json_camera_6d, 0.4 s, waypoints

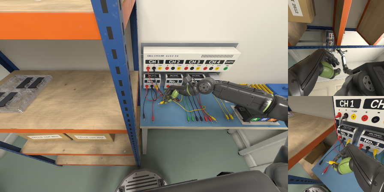R 117 28 616, -57 73 37, -31 -62 72, 0, tips 15 38 124, 16 58 125, 6 45 62, -10 43 56, -22 42 51. L -218 417 383, 75 -48 -47, -7 64 -77, 10, tips 15 -34 125, 21 -59 126, 4 -59 126, -13 -60 122, -28 -62 109. Base. Head -9 49. Camera 611, 0 -66 -75
{"right": {"position": [0.117, 0.028, 0.616], "rotation": [-0.757, -0.300, -0.580, -0.310, -0.616, 0.724], "gripper": 0.000, "thumb": [0.015, 0.038, 0.124], "index": [0.016, 0.058, 0.125], "middle": [0.006, 0.045, 0.062], "ring": [-0.010, 0.043, 0.056], "little": [-0.022, 0.042, 0.051]}, "left": {"position": [-0.218, 0.417, 0.383], "rotation": [-0.662, -0.604, -0.443, -0.070, 0.639, -0.766], "gripper": 0.010, "thumb": [0.015, -0.034, 0.125], "index": [0.021, -0.059, 0.126], "middle": [0.004, -0.059, 0.126], "ring": [-0.013, -0.060, 0.122], "little": [-0.028, -0.062, 0.109]}, "base": [0.000, 0.000, 0.000], "head": [-0.149, 0.848]}

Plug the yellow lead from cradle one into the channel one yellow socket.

{"right": {"position": [0.114, -0.016, 0.607], "rotation": [-0.689, -0.711, -0.141, 0.205, -0.378, 0.903], "gripper": 0.000, "thumb": [0.018, 0.057, 0.117], "index": [0.019, 0.039, 0.117], "middle": [0.006, 0.045, 0.062], "ring": [-0.010, 0.042, 0.056], "little": [-0.021, 0.041, 0.051]}, "left": {"position": [-0.218, 0.417, 0.383], "rotation": [-0.663, -0.604, -0.443, -0.070, 0.639, -0.766], "gripper": 0.010, "thumb": [0.015, -0.034, 0.125], "index": [0.021, -0.060, 0.126], "middle": [0.004, -0.060, 0.126], "ring": [-0.013, -0.060, 0.122], "little": [-0.028, -0.061, 0.109]}, "base": [0.001, 0.000, 0.000], "head": [-0.149, 0.848]}
